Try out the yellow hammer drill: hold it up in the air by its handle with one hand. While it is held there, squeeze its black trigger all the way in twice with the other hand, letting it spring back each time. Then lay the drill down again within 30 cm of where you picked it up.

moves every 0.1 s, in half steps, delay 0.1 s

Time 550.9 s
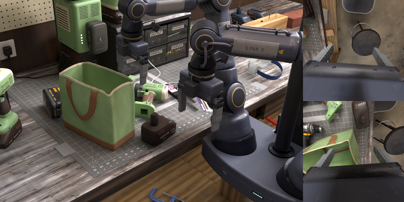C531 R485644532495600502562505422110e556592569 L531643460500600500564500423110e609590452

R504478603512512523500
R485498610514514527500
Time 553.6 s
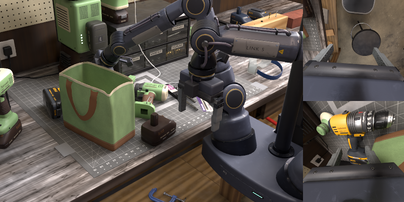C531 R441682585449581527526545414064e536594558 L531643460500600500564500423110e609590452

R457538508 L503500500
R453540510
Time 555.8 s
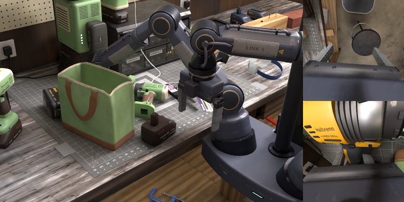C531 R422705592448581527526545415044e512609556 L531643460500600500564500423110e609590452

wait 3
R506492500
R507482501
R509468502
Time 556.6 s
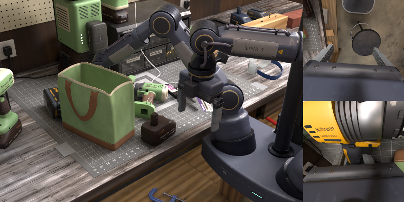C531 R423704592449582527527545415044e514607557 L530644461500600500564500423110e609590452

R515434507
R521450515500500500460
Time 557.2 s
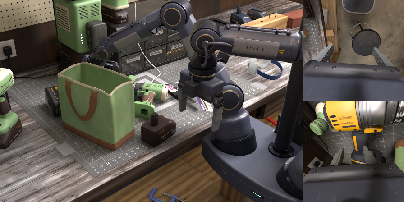C531 R426691595448581527526545414052e521602559 L531643461500600500564500423110e609590452

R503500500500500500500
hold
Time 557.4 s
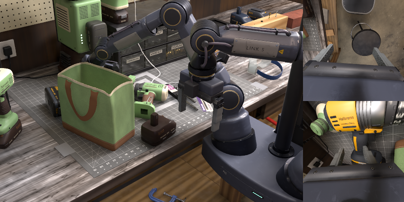C531 R426691595449581527526545415052e521602559 L531643460500600500564500423110e609590452

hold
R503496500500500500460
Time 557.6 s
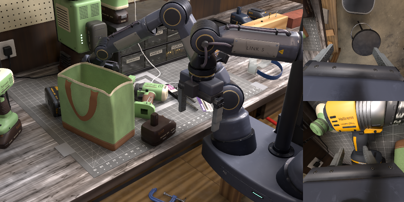C531 R426692595449582527526545415041e521603559 L531643460500600500564500423110e609590452

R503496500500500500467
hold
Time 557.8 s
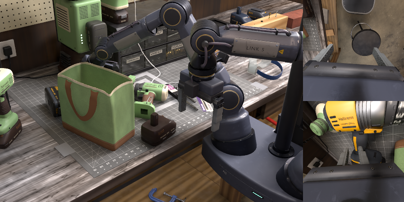C531 R426691595449582527527545415012e521602559 L531643460500600500564500423110e609590452

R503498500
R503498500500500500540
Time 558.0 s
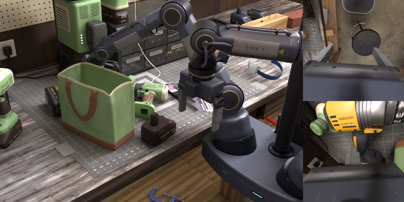C531 R426691595449582527527545415000e521602559 L531643460500600500564500423110e609590452

R503498500500500500540
R503496500500500500540
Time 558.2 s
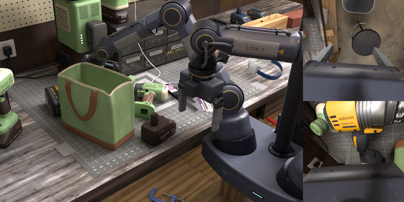C531 R426691595449582527527545415003e521603559 L531643460500600500564500423110e609590452

R503496500500500500540
R503498500500500500540
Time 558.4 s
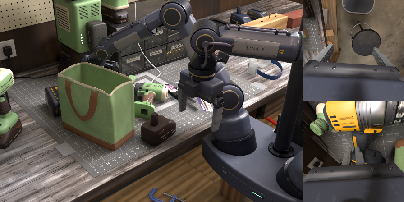C531 R426691595449582527527545415025e521602559 L531643460500600500564500423110e609590452

R503498500500500500532
hold
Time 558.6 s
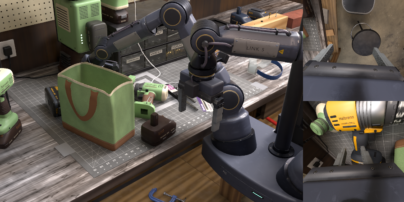C531 R426691595449582527527545415054e520603559 L531643460500600500564500423110e609590452

hold
hold
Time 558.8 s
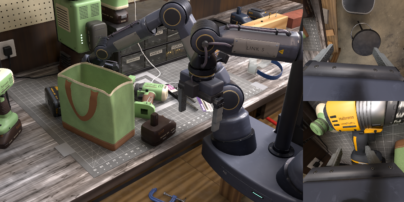C531 R426691595449582527527545415064e521603559 L531643460500600500564500423110e609590452

R508506488
R514520475500500503491
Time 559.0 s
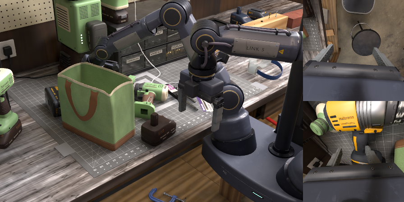C531 R427692594449582527527545415064e521602559 L531643460500600500564500423110e609590452

R508534478
R495544496500502500500
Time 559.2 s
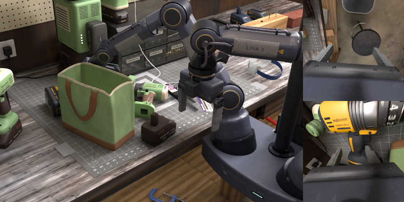C531 R428695591448581527526545415063e520603557 L531643460500600500564500423110e609590452

R485544511
R484538513500500500500
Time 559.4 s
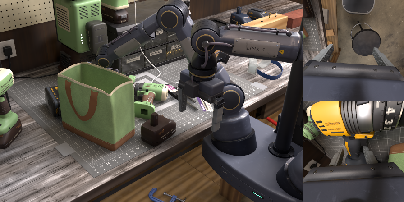C531 R426700592449582527526545414055e516605557 L531643460500600500564500423110e609590452

R490526512
R495518509
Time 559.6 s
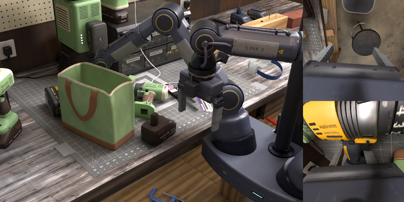C531 R424704594449581527526545414055e513608558 L531643460500600500564500423110e609590452

R498512506
hold
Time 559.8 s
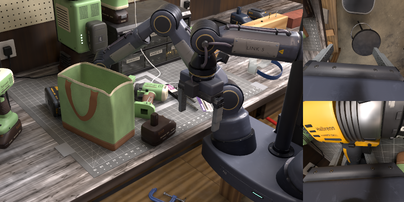C531 R424705594449581527526545414055e512609558 L531643460500600500564500423110e609590452

hold
R504498501500500500460
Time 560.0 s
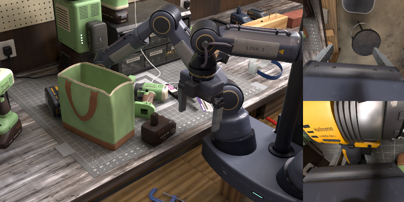C531 R423705594449582527526545414055e512609558 L531643460500600500564500423110e609590452

R504498501500500500460
R504498501500500500460
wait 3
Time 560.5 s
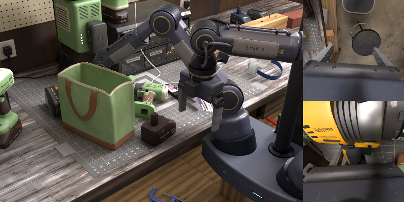C531 R423705594449581527526544414055e512609559 L531643460500600500564500423110e609590452

R505498504503500500460
R506500500500500500490
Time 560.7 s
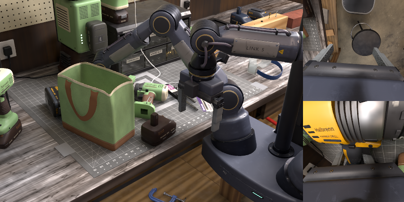C531 R423705595449581527526545414044e512609558 L531643461500600500564500423110e609590452

R506500500500500500490
R506500500500500500490
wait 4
R506490500
R507480498
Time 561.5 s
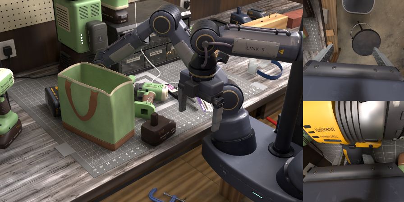C531 R423705595449581527526545414044e512609559 L531644460500600500564500423110e609590452

R510466498
R511450499
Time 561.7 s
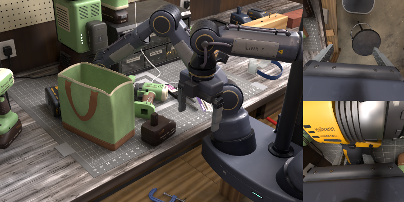C531 R424705595449582527526544414044e513608558 L530644461500600500564500423110e609590452

R514434499
R522424493
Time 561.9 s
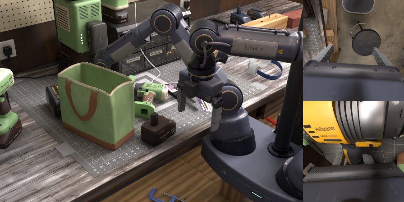C531 R425701595449581527526545414044e516606558 L531643461500600500564500423110e609590452

R525434492
R522448495500500500500
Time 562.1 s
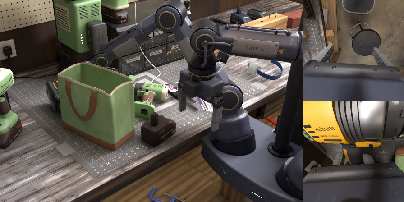C531 R427695594449581527526545414044e521602558 L531643460500600500564500423110e609590452

R515468497
hold
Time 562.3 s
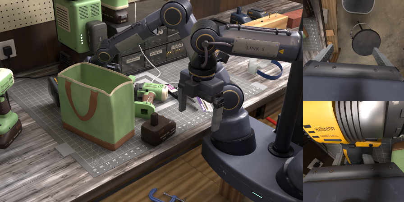C531 R429692594449581528526545415044e523601558 L531643460500600500564500423110e609590452

hold
hold
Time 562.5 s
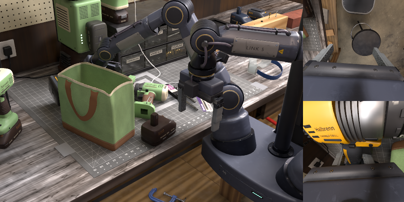C531 R428692594449581528526545415044e523601558 L531643460500600500564500423110e609590452

hold
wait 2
R507484498498500499500
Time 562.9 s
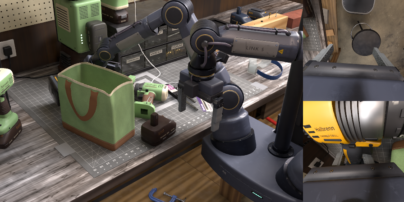C531 R429692594448581528526545415044e523601558 L531643460500600500564500423110e609590452

hold
hold
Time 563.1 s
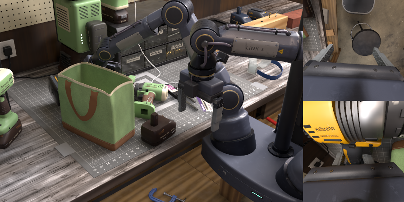C531 R429691594449581527526545415044e523601558 L531643460500600500564500423110e609590452

hold
R503472503498500499500 L496498507509502505460
R498456506 L489496517516504509460
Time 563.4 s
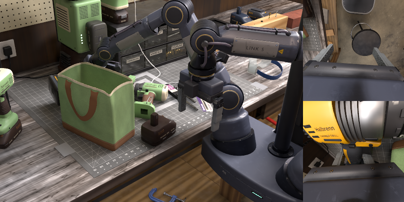C531 R429691594449581527526545415044e523601559 L531643461500600500564500423110e609590452

R492438509 L483494523522504514460
R489432509 L481494526527504515500
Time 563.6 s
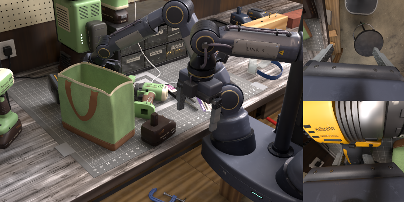C531 R428688595449582527526545415044e524601559 L529643463497600507563508423110e609590450

R485420511 L477492527530504517500
R482412511 L474492528530506517500
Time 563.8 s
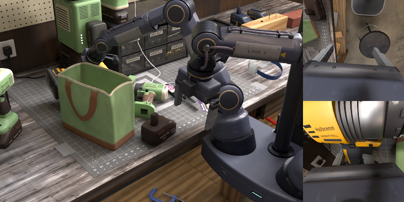C531 R426682597449582527526545414044e525600560 L526643465491598517561519423110e610591449

R479398509499498502500 L474490531531506519500
R481388507 L473492529531506519500
